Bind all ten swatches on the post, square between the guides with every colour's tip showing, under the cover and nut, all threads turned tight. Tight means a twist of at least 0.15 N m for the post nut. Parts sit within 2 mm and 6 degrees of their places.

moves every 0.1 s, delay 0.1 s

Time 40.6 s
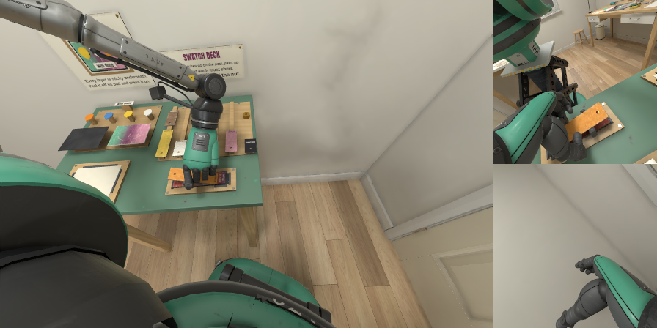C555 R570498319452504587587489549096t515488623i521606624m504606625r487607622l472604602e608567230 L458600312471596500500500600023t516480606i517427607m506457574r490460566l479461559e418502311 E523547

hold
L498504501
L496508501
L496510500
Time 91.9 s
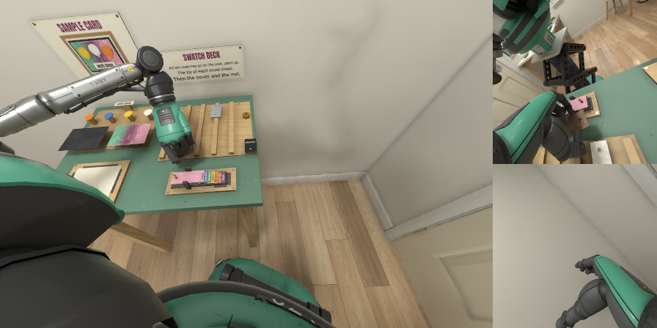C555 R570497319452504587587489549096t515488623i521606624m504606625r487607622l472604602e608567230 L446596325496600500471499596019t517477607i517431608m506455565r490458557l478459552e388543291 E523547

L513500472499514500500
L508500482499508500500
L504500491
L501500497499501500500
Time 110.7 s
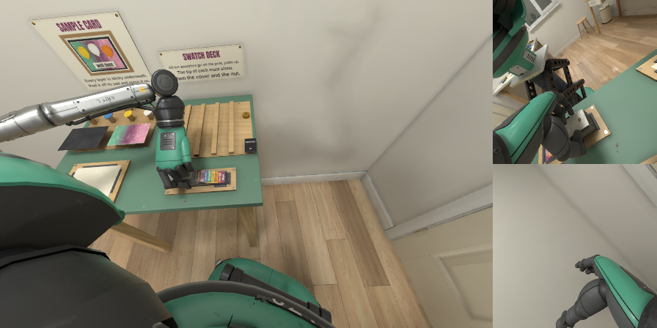C555 R570497319452504587587489549096t515488623i521606624m504606625r487607622l472604602e608567230 L447600312496600499496501600019t517477607i517431608m506455564r490458557l478459552e387542290 E523547

hold
L500502500
L500504500
L500505500
L500504500t500498499i501504498
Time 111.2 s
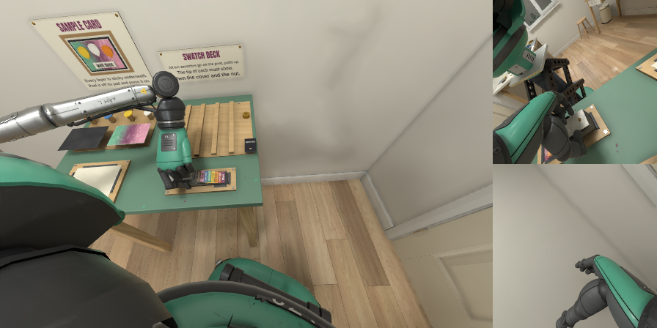C555 R570497319452504587587489549096t515488623i521606624m504606625r487607622l472604602e608567230 L447601312496600499496501600019t517477607i517431608m506455564r490458557l478459552e387542290 E523547

Lt500499500i500501500
Lt500501500i500499500
Lt500502500i500498500
Lt500503500i500497500
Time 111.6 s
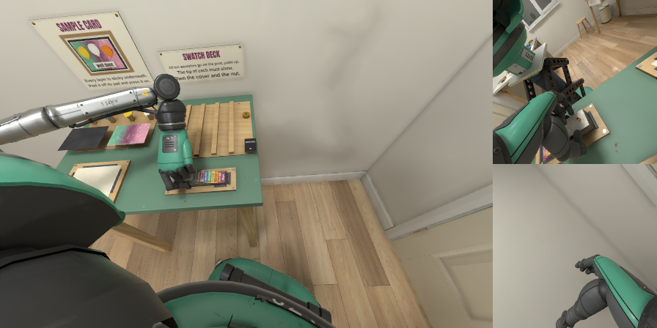C555 R570497319452504587587489549096t515488623i521606624m504606625r487607622l472604602e608567230 L447602312496600499496501600019t517477607i517430608m506455564r490458557l478459552e387543290 E523547

Lt499503500i499496500m500501504r500501502l500501502
Lm500500506r501503503l500500503
Lm500501507r500501506l501502505
Lm500500506l500500503
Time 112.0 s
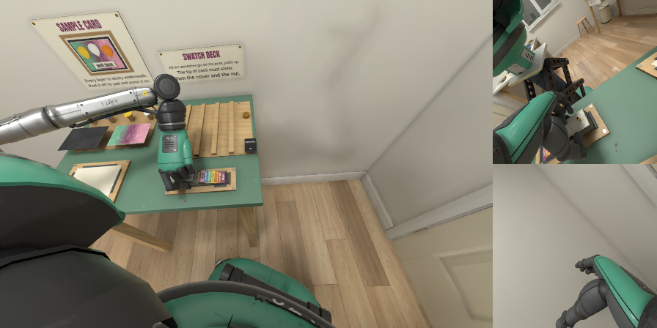C555 R570497319452504587587489549096t515488623i521606624m504606625r487607622l472604602e608567230 L447602312496600499496501600024t516480607i516427608m506456568r490459559l478459554e387543290 E523547

L500497499r500500503
L500494499r500500502l500500502
L501487501m500500501r500500502
L505483504500498500500r500500502
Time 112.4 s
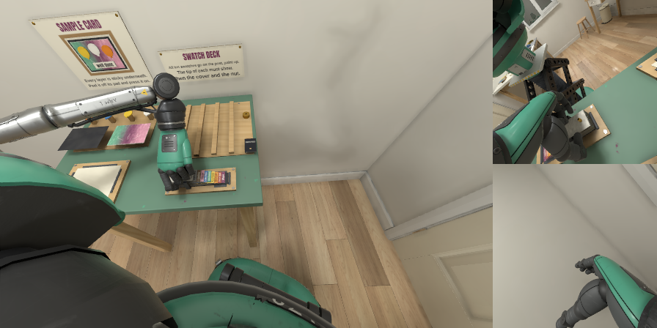C555 R570497319452504587587489549096t515488623i521606624m504606625r487607622l472604602e608567230 L448601312496600499496501600024t516481607i516426608m506456574r490460564l478460557e387542290 E523547

L515483510500490499500r500500502
L526488516500481499500l501501501
L533494521501473500500
L536498523501468500500
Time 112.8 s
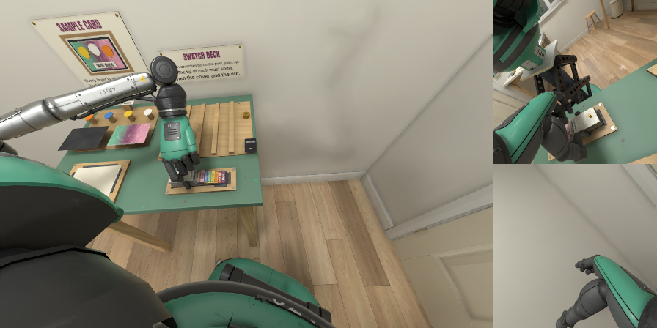C555 R570497319452504587587489549096t515488623i521606624m504606625r487607622l472604602e608567230 L453595316497600498483501599024t516481607i516426608m506456574r490460566l478460559e389544293 E523547

L535500523501465499500
L533501521501463499500
L532502520502463499500
L531502520502463499500
